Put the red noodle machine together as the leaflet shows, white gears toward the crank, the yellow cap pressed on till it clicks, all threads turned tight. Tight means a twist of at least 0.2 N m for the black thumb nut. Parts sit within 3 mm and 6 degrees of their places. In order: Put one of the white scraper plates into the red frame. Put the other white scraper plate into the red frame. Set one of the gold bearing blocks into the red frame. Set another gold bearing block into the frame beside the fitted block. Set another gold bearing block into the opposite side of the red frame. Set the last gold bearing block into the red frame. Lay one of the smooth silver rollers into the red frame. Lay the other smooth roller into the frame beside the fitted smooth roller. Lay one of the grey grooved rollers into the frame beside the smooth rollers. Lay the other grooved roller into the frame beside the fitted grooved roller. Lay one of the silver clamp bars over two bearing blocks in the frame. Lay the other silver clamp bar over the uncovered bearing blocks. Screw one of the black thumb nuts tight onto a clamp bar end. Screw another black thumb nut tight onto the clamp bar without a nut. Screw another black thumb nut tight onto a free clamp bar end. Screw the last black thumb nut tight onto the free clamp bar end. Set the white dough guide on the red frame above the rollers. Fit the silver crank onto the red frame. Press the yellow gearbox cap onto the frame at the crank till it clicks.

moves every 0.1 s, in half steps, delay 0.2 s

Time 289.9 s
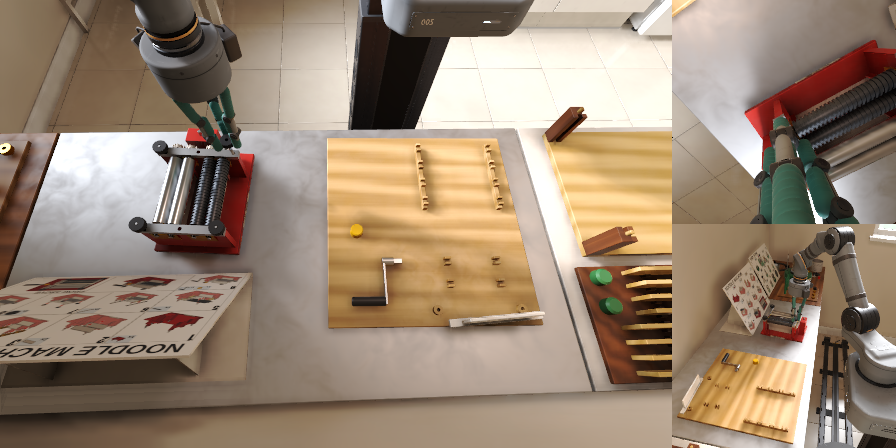C568 R451623342500600499521499402024e485517376

R501500502
hold
hold
hold
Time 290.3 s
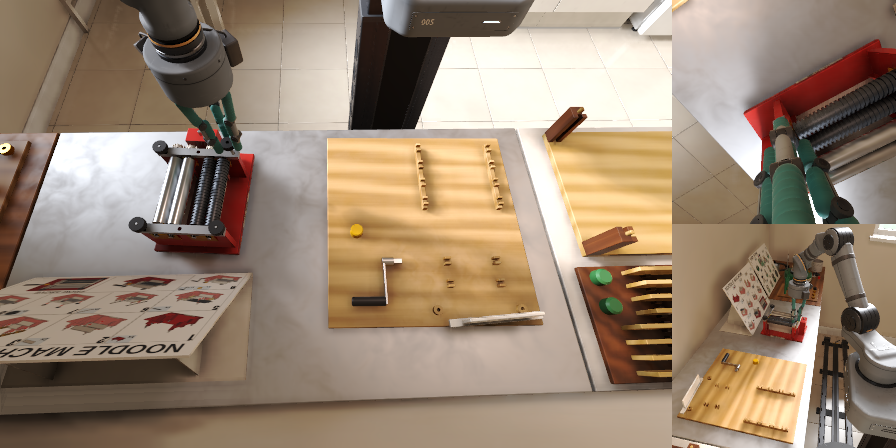C568 R451624342500600499521499402024e485517376

R500502500
R500506500
R500514500
R500520500
R500518500
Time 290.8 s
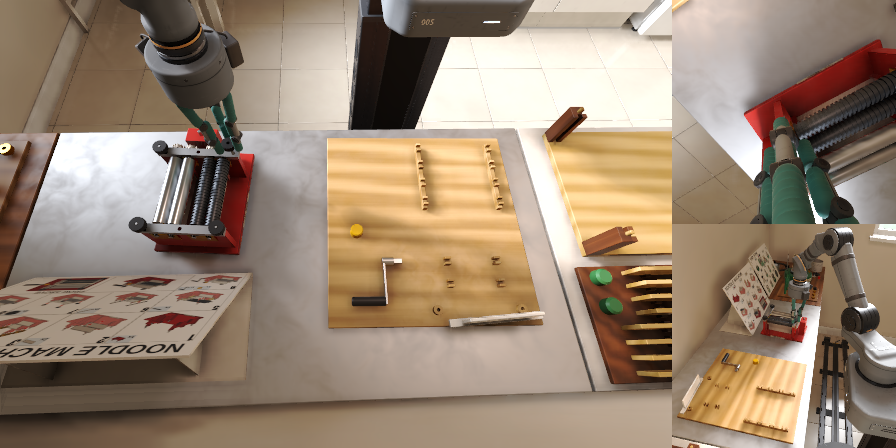C568 R451625342500600499521499402024e485517376

R500514500
hold
hold
R498504501500546500500
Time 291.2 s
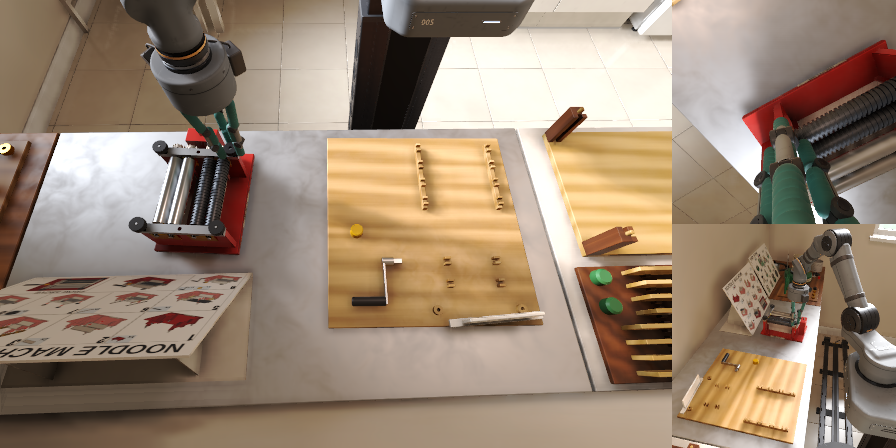C568 R451628341500600499521499402024e484519375

R498504501500590500500
R498504501500606500500
R498504501500608500500
R498504501500608500500
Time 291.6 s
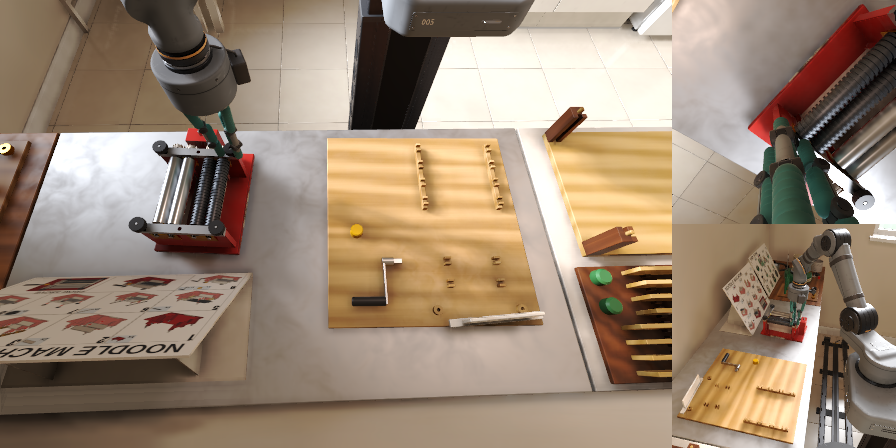C568 R451628341499600499478499402024e484518374

R498504501499608498500
R498504501499608498500
R498504501502608499500
R498502501502608499500
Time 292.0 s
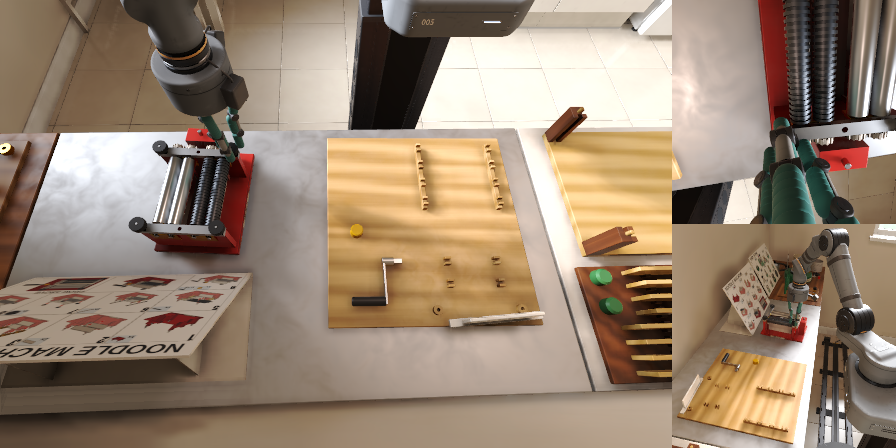C568 R451628341499600499414499449024e485518372

R499502503500608500500
R499502503500608500500
R499502503500608500500
R499502503500608500500
